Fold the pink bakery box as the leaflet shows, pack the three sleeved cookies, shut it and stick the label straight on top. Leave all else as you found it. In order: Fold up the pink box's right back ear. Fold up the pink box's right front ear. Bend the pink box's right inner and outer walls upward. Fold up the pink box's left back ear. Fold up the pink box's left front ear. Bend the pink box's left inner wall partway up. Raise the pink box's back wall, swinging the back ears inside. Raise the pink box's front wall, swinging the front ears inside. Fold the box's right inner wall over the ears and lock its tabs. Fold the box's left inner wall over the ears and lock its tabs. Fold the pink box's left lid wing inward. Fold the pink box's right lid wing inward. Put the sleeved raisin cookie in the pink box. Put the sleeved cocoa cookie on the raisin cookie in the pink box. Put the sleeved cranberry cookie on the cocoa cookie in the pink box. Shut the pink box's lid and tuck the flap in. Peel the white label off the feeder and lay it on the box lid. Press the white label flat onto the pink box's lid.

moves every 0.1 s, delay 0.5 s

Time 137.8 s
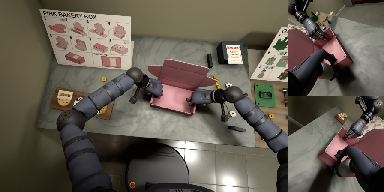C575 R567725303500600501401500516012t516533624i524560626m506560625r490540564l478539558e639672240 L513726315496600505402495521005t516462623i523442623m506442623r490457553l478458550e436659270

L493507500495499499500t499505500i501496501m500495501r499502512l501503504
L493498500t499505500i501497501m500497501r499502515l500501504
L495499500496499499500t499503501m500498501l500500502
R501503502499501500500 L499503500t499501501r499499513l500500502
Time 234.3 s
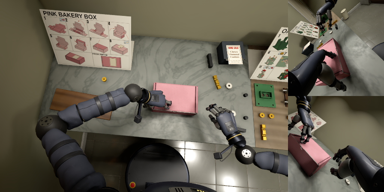C575 R578704287479581555471441576027t515526624i524567625m506567625r490540566l478539559e665645220 L516715297502600501400502499096t515512622i524395624m506394626r490460566l478461559e422652264

R512501515 L500493500
R524501531 L500480501500499501500t500494502i500503501m500502500
R531501540501500500500 L497475506500497499500t500488502i500505501m500506500
R532500541 L493481509501495496500i500505501m500506500
R532500541e500493506 L490489511501493494500i500502500m500505500
R531500541501501500500e499496508 L488494512501492493500t500496500i500498499m500505500
R530503540503502501500e497502509 L488495514502491492500t500496500m500505500
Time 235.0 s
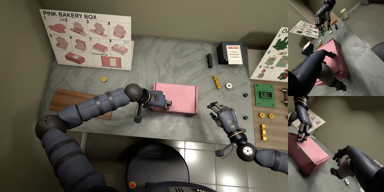C575 R582704292479581555471441576027t515526624i524567625m506567625r490540566l478539559e665644219 L516713297501600500400501499096t515512623i524395625m506392625r490460566l478461559e422651264

R530505539504505501500 L488495515502491492500t500495500i500496498m500505500
R530507538506508501500 L488495514501491492500t500496500i500496498m500505500
R529509536508511501500 L488495514502491492500t500496500i501491498m500505500
R527510535510513501500 L488496513502491492500t500496500m500505500
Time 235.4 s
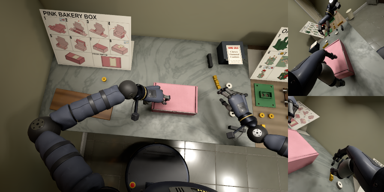C575 R595704310479580556471440575027t515526624i524567625m506567625r490540566l478539559e666640220 L513706301507600502401507490084t515500625i523405627m506399625r490460566l478461559e419648261

R526511536510514502500e484522520 L488496513502491492500t500496500m500505500
R527512536511515502500e481522522 L488496514501491492500t500496500m500505500
R526511535511515501500e479523523 L489496514501492492500t500497500i500498499m500505500
R517508523507511501500 L493497509501494495500t500497500m500505500
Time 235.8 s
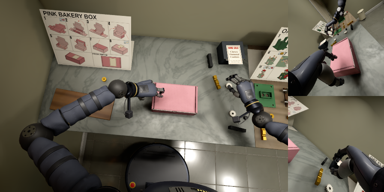C575 R608707327482576563479435573027t515526624i524567625m506567625r490540566l478539559e664643225 L508704307518598506404519478075t515495625i523405627m506406625r490460566l478461559e414647256

R507503509 L497499503t500497500m500505500
Lt500497500m500505500
Lt500497500m500505500
Lm500505500
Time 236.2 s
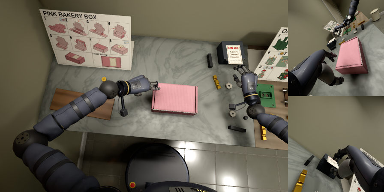C575 R620711343494565576495424565027t515526624i524567625m506567625r490540566l478539559e657652232 L504702313529595511411531466071t515491625i524398626m506412625r490460566l478461559e410647251

Lt500497500m500505500
Lm500505500
Lt500497500m500505500
Lm500505500
